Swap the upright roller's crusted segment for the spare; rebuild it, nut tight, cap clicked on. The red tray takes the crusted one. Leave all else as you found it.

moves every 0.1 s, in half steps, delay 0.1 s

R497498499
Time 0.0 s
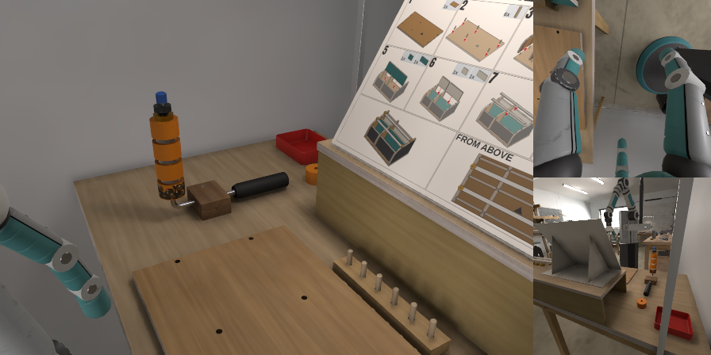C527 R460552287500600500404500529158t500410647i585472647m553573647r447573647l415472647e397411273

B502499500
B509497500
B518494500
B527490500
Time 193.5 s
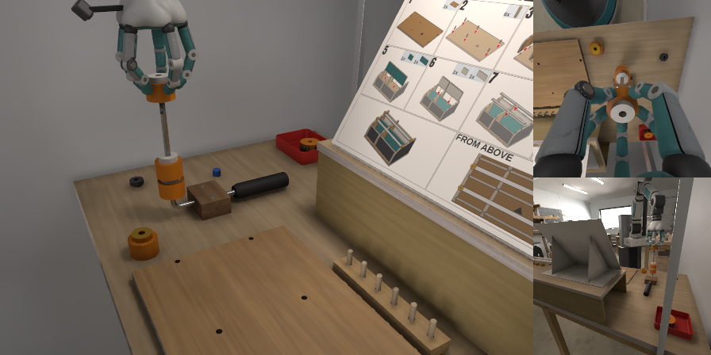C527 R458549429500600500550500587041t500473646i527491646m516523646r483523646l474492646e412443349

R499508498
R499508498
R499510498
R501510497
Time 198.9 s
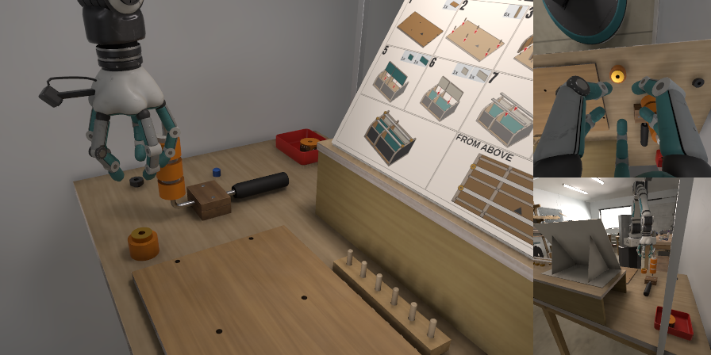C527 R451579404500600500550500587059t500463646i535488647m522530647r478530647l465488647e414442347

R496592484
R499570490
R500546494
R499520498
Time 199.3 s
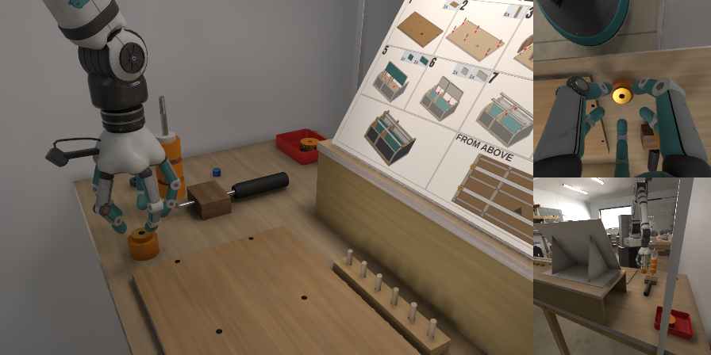C527 R451596401500600500550500587059t500463646i535488647m522530647r478530647l465488647e420448357

R499504498
hold
hold
hold
R499508498
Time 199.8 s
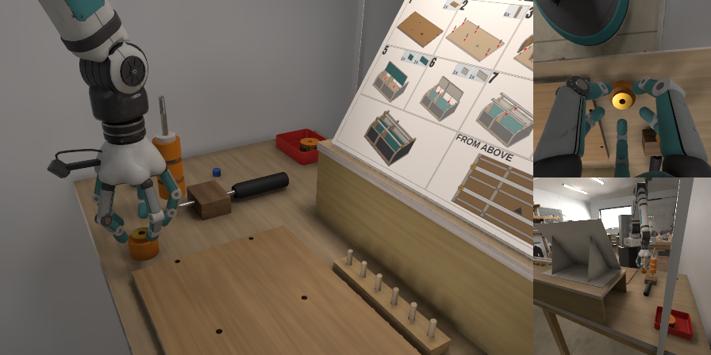C527 R450598401500600500550500587059t500463646i535488647m522530647r478530647l465488647e420449357

R499516498
R501522497
R501526497
R499524498
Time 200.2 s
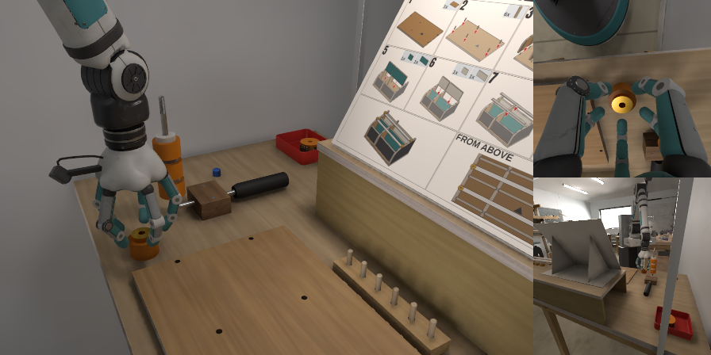C527 R451602401500600500550500587059t500463646i535488647m522530647r478530647l465488647e423451360

R499518498
hold
R502502499
hold
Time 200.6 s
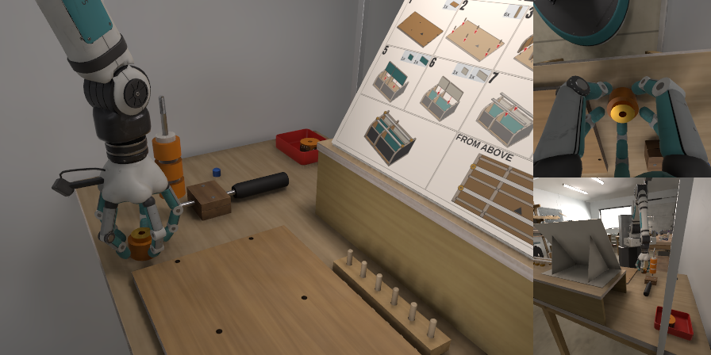C527 R450606401500600500550500587059t500463646i535488647m522530647r478530647l465488647e424453362

Rt500503500i497501500m498497500r502497500l503501500
R499498498t500506500i493502500m496494500r504494500l507502500
Rt500509500i490503500m494491500r506492500l510503500
Rt500510500i495502500m497495500r503496500l507502500
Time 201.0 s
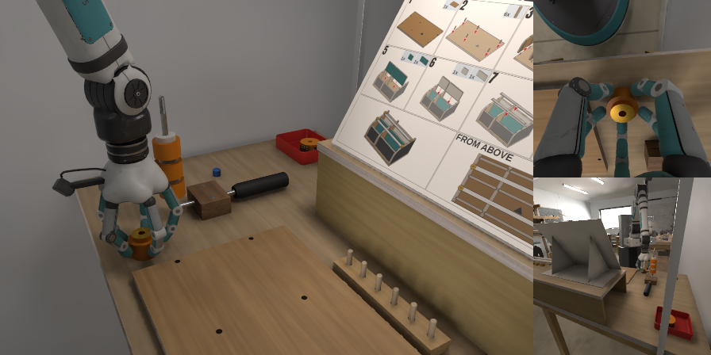C527 R451606401500600500550500587047t500468646i530490647m519526647r481525647l470490647e424453362

Rt500504501i495502500m497495500r503496500l505502500
Rt500499500i498501499m498498499r502498499l502501499
Rt500503498i492502497m494492496r505493497l508503497
Rt500508496i487504494m491488493r508489494l513505494
Rt500511495i484505492m489486492r510486492l517506492
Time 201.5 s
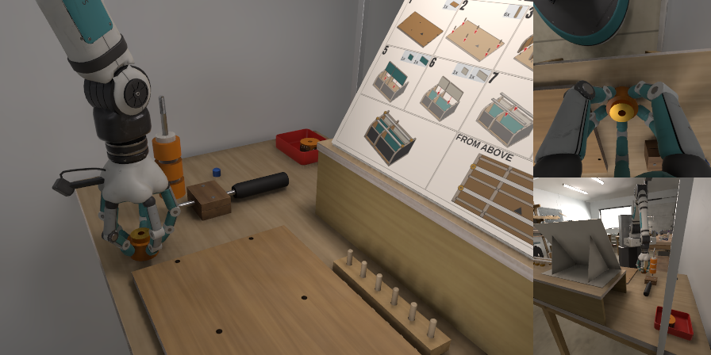C527 R451606401500600500550500587041t500472646i527491647m518523647r483523647l472490647e424453362

hold
Ri485505493
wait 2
R499484498
R499464498
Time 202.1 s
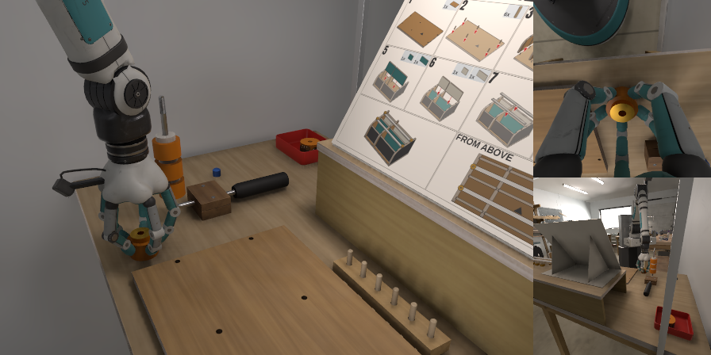C527 R450605401500600500550500587040t500472646i526491646m517523647r483522646l473490647e423452361

R502440499
R502420499
R501404504
R501396508
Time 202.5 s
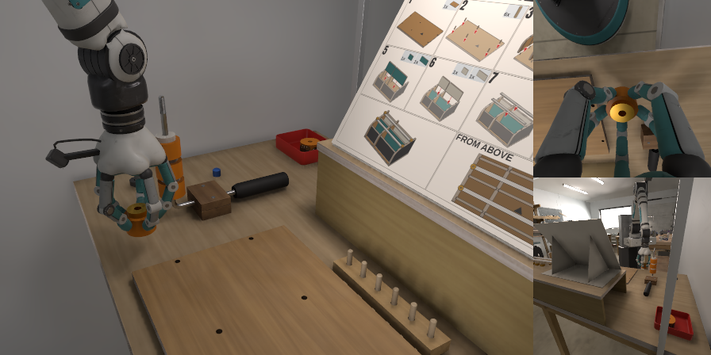C527 R451589402500600500550499587040t500472646i526491646m517523647r483522646l473490647e416444351

R505392513
R506394517
R509396524
R510398533
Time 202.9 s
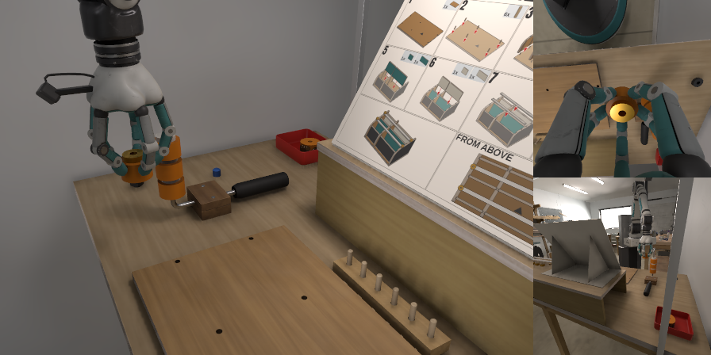C527 R452566406500600500550499586040t500472646i526491646m517523647r483522646l473490647e408439340

R513402542
R516410552
R518422563
R521438571
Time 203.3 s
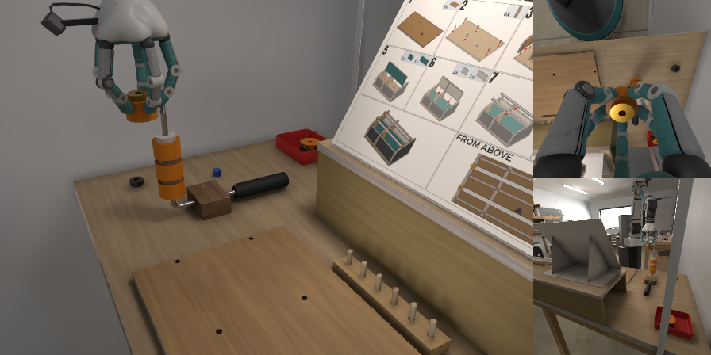C527 R455546417500600500550500586040t500472646i526491646m517523647r483522646l473490647e407438340

R519466565m489488493l515507493
R517492553
R511512530
R504520511
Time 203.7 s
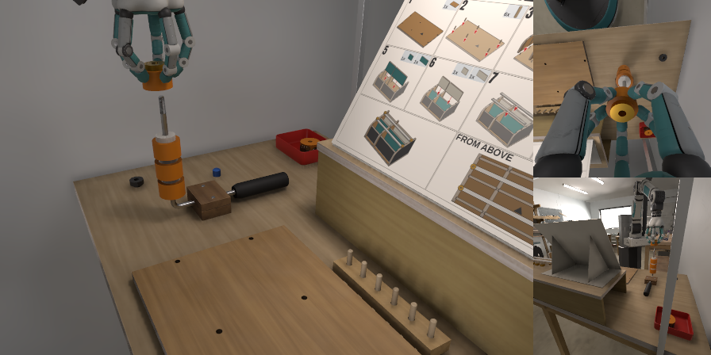C527 R458544429500600500550500587040t500473646i526491646m517523647r483522646l473490647e411442348

R500512500
hold
hold
hold
R501500497
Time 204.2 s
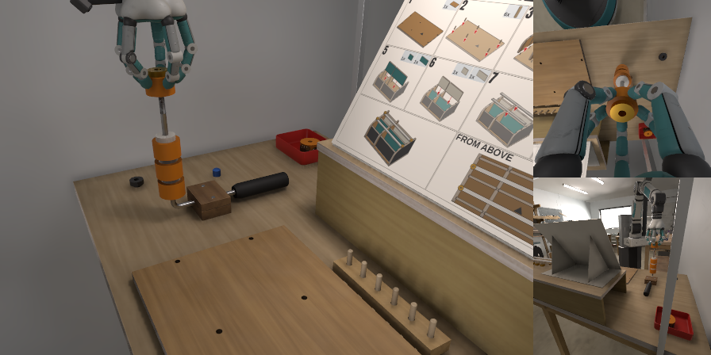C527 R458545429500600500550500587040t500473646i526491646m517523647r483522646l473490647e411442348

R501504497499500503500
R499508498
R499508498
R499506496
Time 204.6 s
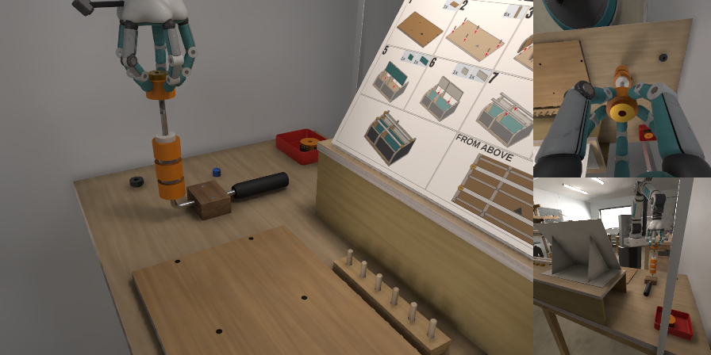C527 R458547430499600499550501587040t500473646i526491646m517523647r483522646l473490647e412443349

R501506496i485504494m488488493r510488493l516508492
R501508497
R499510498
R499508498
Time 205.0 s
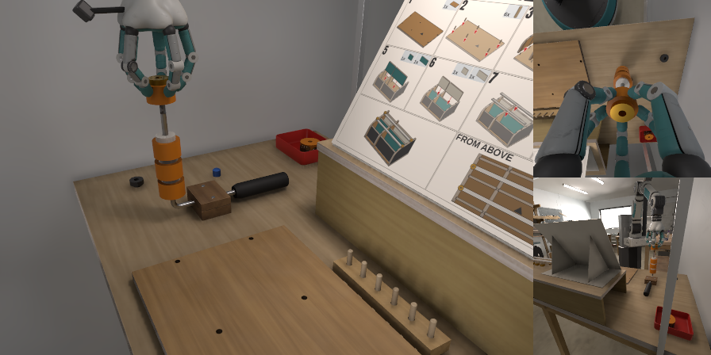C527 R458549429499600500550501587040t500473646i526491646m517523647r484523646l473491647e412443350

R501508497
R501508497
R499508498
R499508498
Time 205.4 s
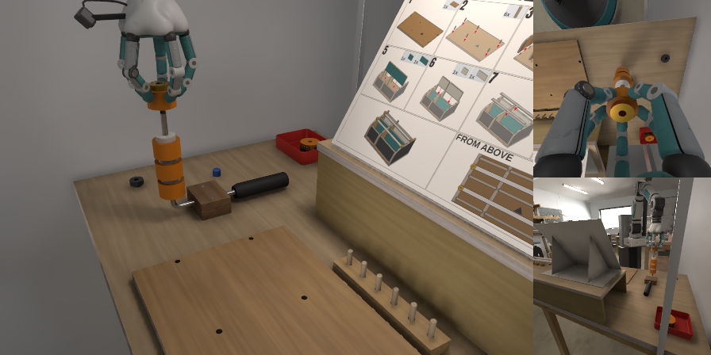C527 R458552429499600499550501587040t500473646i526491646m517523647r484523646l473491647e413443351

R499508498
R501508497
R501508497
R501508497
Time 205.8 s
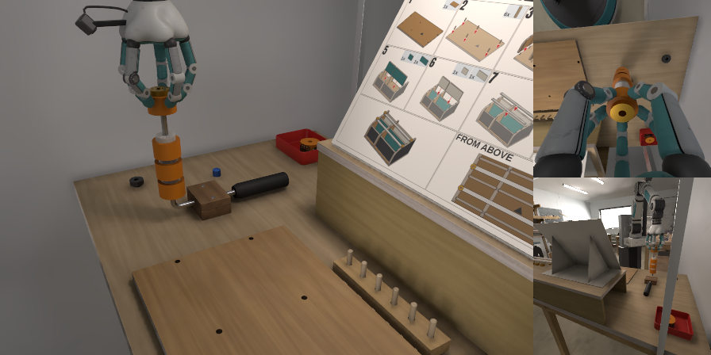C527 R458554429499600500550501587040t500473646i526491646m517523647r484523646l473491647e413444352

R499508498
hold
R499500498
hold
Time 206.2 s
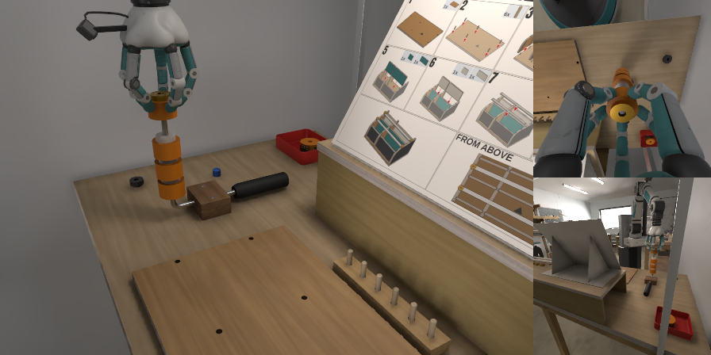C527 R458555429499600500550501587040t500473646i526491646m517523647r484523646l473491647e414444352

hold
R501510497
R501522497
R501530497501500497500
R499532498
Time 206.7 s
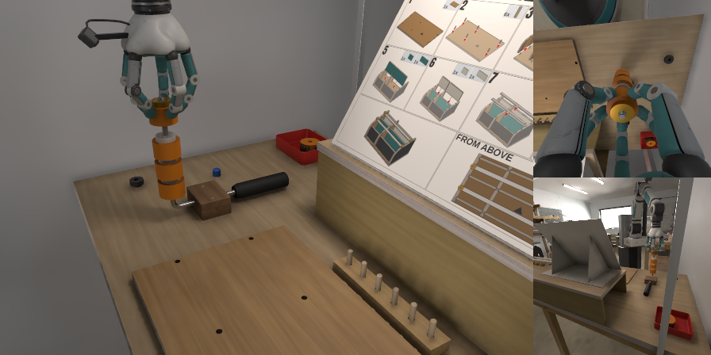C527 R458560429500600500550500587040t500473646i526491646m517523647r484523646l473491647e415445354

R499524496m488489493r509487493
R499516498t500507497i489503495m491491495r507490495l512506495
R499506498t500502499i496501499m497497499r502497499l504502499
Rt500499500i501500500m501500500r500501500l499500500
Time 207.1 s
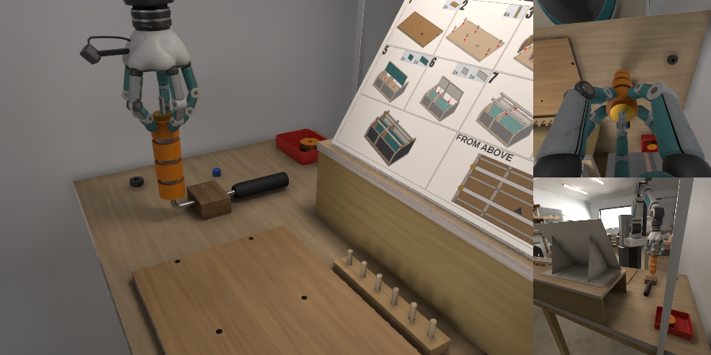C527 R458564429500600500550500587041t500472646i527491646m517523647r483523647l472491647e415446355

hold
Rt500499500m500501500r500501500
Rt500499500i501500500m500501500l499500500
Rt500497500i503499500m501503500r498502500l497499500
Rt500493500i508497499m504506499r496506499l493498499
Ri507498499r496506499
Ri505498500m502503500r497504500l496499500
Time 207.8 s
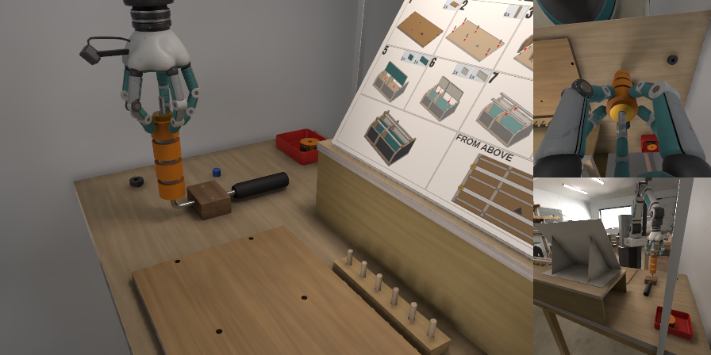C527 R458564429500600500550500587052t500466646i532490646m520528647r480527646l467489646e415446355

hold
hold
R501480497
R501464497t500501500i499501500m499498500r501499500l502501500
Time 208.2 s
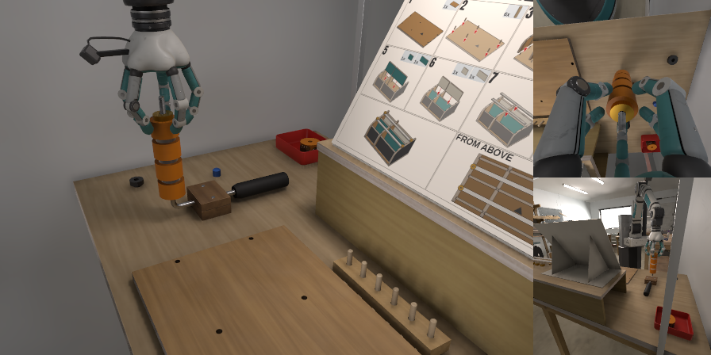C527 R458564429500600500550500587058t500464646i536488646m522530647r478530647l464488647e415446355

R499458498500496500500t500504501i496502500m497496500r503496500l505502500
R501458502500492500500m497495500
R500450513500482500500t500504500i496501500m497496500r503496500l505502500
R500444530500474500500t500505500i495501500m497496500r503496500l505502500
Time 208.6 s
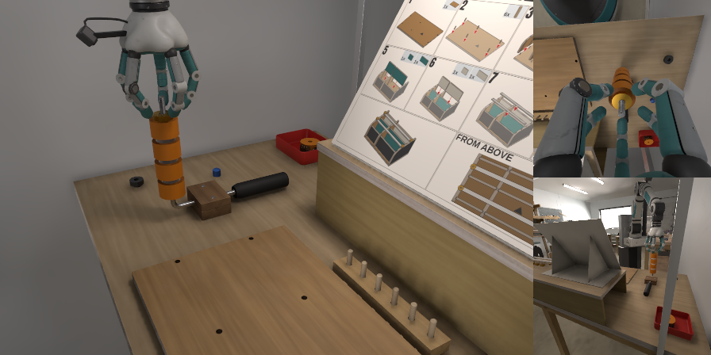C527 R458555430500600500546500589050t500467647i532490646m519526647r480527647l468490647e413444352

R498458554500468500500r503496500
R494484572500464500500t500501500i498501500m499499500r501499500l501500500
R485518576500464500500t500504498i495502498m496495498r503495498l506502498
R477540568500464500500t500501500i498501500m499499500r501499500l501500500
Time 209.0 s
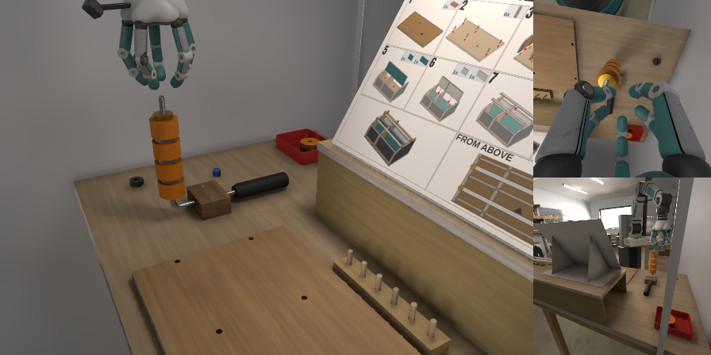C527 R457548443500600500523500597043t500471647i529491646m517523647r483524647l472491647e415448360

R470556553500464500500
R466566542501464502500
R463572532503464501500
R461574527502464499500
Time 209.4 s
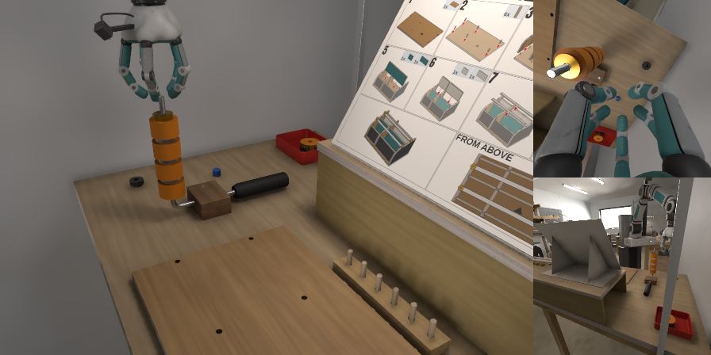C527 R450562454500600499496501600040t500472647i527491646m516522647r484523647l474491647e415456371

R461574520502464499500
R461576516500464500500
R462576512500464500500
R463578509503464501500
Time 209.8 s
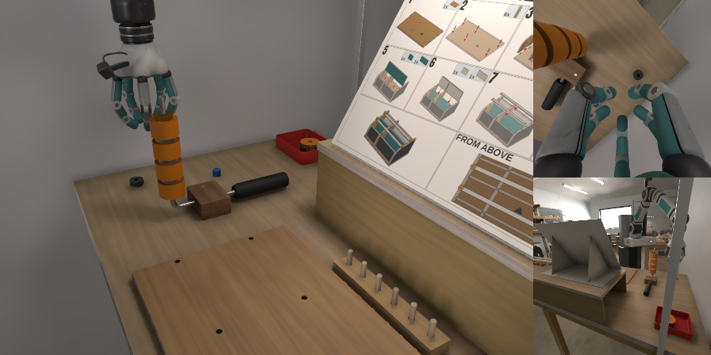C527 R441578459500600499469501595040t500472647i527491646m516522647r484523647l473491647e414462379

R466578506503466501500
R468578505500466500500
R476570504500470500500
R485558501500476500500
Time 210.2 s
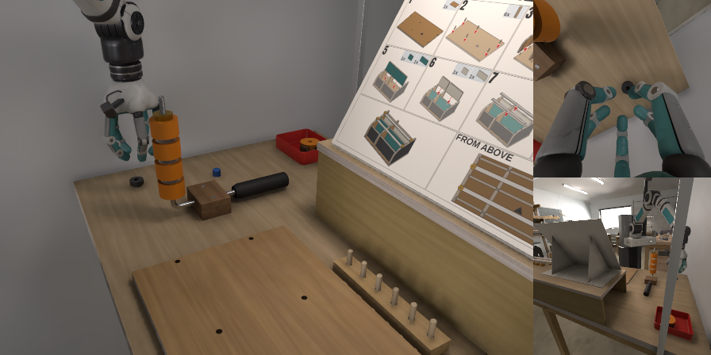C527 R434596461500600499445501584040t500472647i527491646m516522647r484523647l473491647e413470386

R493540498502484499500
R497526497
R501512497
hold
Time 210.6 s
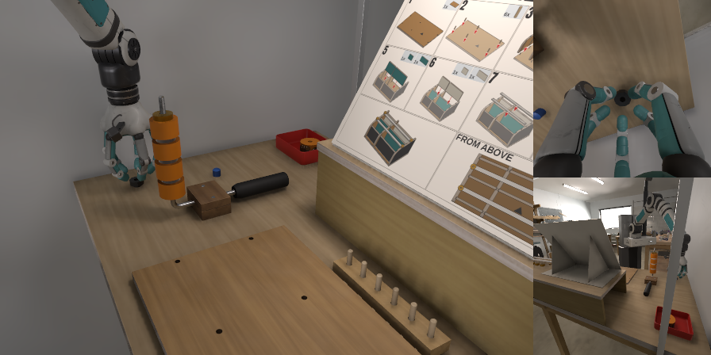C527 R432604461501600500437500578040t500472647i527491646m516522647r484523647l473491647e413473388

hold
hold
R499506496
R499516496
R499520496
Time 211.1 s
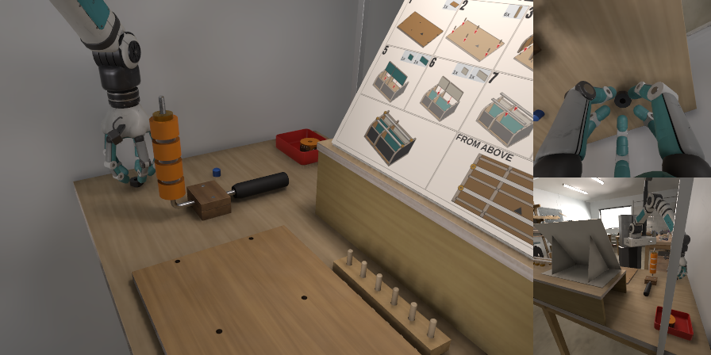C527 R432606461501600500438500578040t500472647i527491646m516522647r484523647l473491647e413474389

R501518497
R501510497
hold
hold
